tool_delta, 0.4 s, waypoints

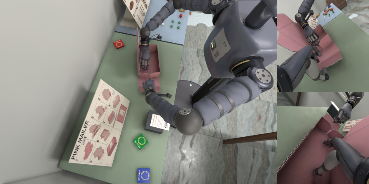R 67 959 649, -2 100 -2, 4 -2 -100, 96, tips 17 -13 122, 21 106 124, 3 110 124, -13 107 122, -28 104 103. L 88 931 414, -1 98 18, 4 18 -98, 29, tips 16 -17 106, 16 -78 107, 6 -44 74, -10 -40 66, -22 -39 59. Base. Camera 973, 1 92 39, 100 -1 0

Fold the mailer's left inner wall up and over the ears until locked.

R503494514503502499494t497506501i500500500m502484504r500500500l500501499 L499494494500501500500t499500500i500500500m500500500r500500500l500500500 B500500500
